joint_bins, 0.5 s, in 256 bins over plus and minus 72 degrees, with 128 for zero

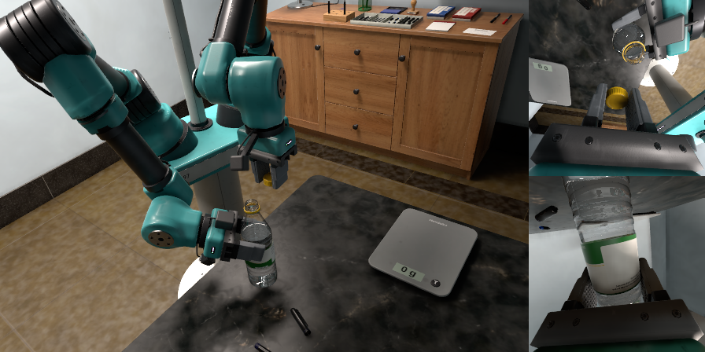R joints 14 41 133 -62 -54 -10, 587 -199 114, 60 74 -32, -78 63 -1, 56. L joints -41 50 86 -18 59 159, 583 -147 247, 0 0 -100, -95 -30 0, 30. Camera 1107 -494 688, -69 44 -57, 60 80 -11

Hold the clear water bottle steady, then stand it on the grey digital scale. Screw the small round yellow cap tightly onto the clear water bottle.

128 128 128 128 128 128 139 124 135 117 130 132 139 56
